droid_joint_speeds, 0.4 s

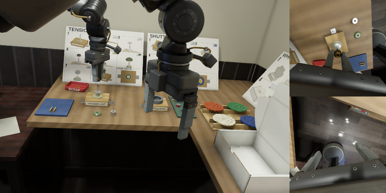R joints 132 21 -128 88 -71 40 151, 566 -238 217, 0 0 -100, 0 -100 0, 110. L joints 116 20 -129 68 -72 33 76, 638 284 119, 0 0 -100, -86 -51 0, 23. Torso joints 669. Camera 268 -554 462, 55 73 -41, 82 -56 10

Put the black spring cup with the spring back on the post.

[0.00, 0.00, 0.00, 0.00, 0.00, 0.00, 0.00, 0.00, -0.03, 0.01, 0.01, 0.00, 0.02, -0.03, 0.01, 0.84, 0.000]
